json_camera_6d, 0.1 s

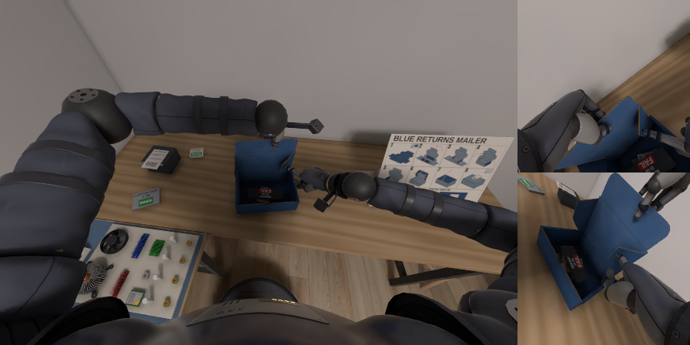R 161 66 629, -7 51 86, -56 -73 39, 0, tips 30 83 87, 22 147 92, 5 40 64, -9 35 60, -18 30 65. L 55 -98 577, 1 51 86, -14 85 -51, 0, tips 15 -39 123, 18 -52 125, 4 -50 124, -12 -46 122, -27 -49 109. Base. Head -1 52. Camera 663, 0 -61 -79
{"right": {"position": [0.161, 0.066, 0.629], "rotation": [-0.822, 0.455, -0.343, -0.565, -0.728, 0.389], "gripper": 0.000, "thumb": [0.030, 0.083, 0.087], "index": [0.022, 0.147, 0.092], "middle": [0.005, 0.040, 0.064], "ring": [-0.009, 0.035, 0.060], "little": [-0.018, 0.030, 0.065]}, "left": {"position": [0.055, -0.098, 0.577], "rotation": [0.990, 0.118, -0.080, -0.143, 0.850, -0.508], "gripper": 0.000, "thumb": [0.015, -0.039, 0.123], "index": [0.018, -0.052, 0.125], "middle": [0.004, -0.050, 0.124], "ring": [-0.012, -0.046, 0.122], "little": [-0.027, -0.049, 0.109]}, "base": [0.000, 0.000, 0.000], "head": [-0.010, 0.911]}

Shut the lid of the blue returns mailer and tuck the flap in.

{"right": {"position": [0.192, 0.083, 0.620], "rotation": [-0.758, 0.517, -0.398, -0.647, -0.675, 0.356], "gripper": 0.000, "thumb": [0.030, 0.083, 0.088], "index": [0.030, 0.140, 0.100], "middle": [0.005, 0.040, 0.064], "ring": [-0.009, 0.038, 0.058], "little": [-0.017, 0.030, 0.063]}, "left": {"position": [0.056, -0.097, 0.577], "rotation": [0.990, 0.118, -0.080, -0.143, 0.849, -0.509], "gripper": 0.000, "thumb": [0.018, -0.064, 0.111], "index": [0.020, -0.034, 0.117], "middle": [0.004, -0.045, 0.121], "ring": [-0.012, -0.043, 0.119], "little": [-0.027, -0.049, 0.109]}, "base": [0.000, 0.000, 0.000], "head": [-0.009, 0.911]}
